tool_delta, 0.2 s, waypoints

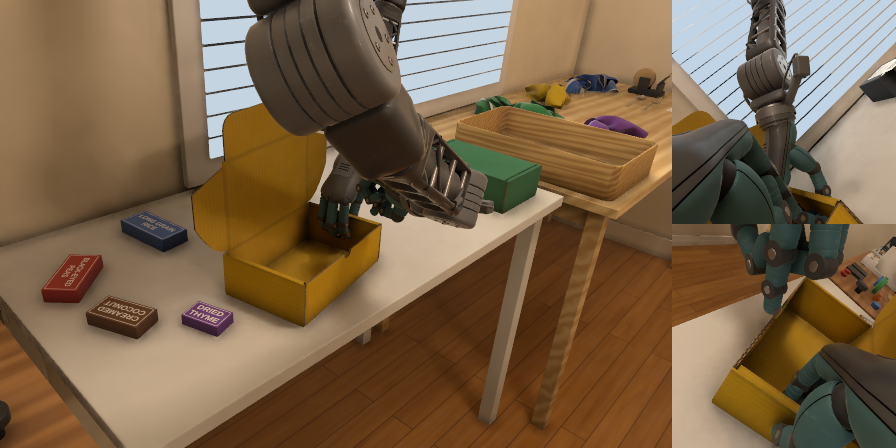R 43 485 927, 6 99 10, -52 12 -85, 4, tips 16 43 121, 21 62 125, 5 63 125, -13 62 122. L 81 407 849, -34 83 44, 33 54 -77, 0, tips 21 -44 80, 17 -46 124, 6 -44 74, -10 -40 67. Base. Camera 1271, 2 46 89, 100 -4 0

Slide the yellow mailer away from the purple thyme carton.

R502502503501500500496t505529483i499483494m500494497r501495499 L467511491491507514500t501499501i499499501m500501500r500500500
